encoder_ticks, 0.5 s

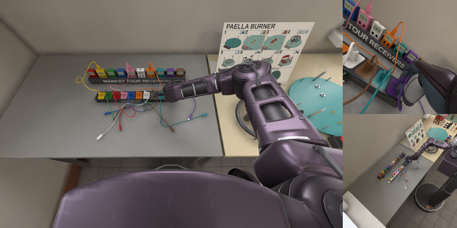R joints 74 15 -117 88 24 -62 111, 537 13 843, 10 6 -99, 99 -7 10, 0, tips 12 34 88, 15 50 94, 6 38 52, -8 36 47, -18 35 43. Torso joints 733. Base. Head 0 63. Camera 114 -1 1434, 45 0 -89, 0 -100 0
2891,2217,720,3045,2326,1341,3310,0,12,34,88,15,50,94,6,38,52,-8,36,47,-18,35,43,733,0,0,2048,2048,2764

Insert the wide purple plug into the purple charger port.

2877,2224,712,3068,2261,1323,3340,0,19,56,72,23,20,67,6,38,52,-8,36,47,-18,35,43,733,0,0,2048,2049,2764
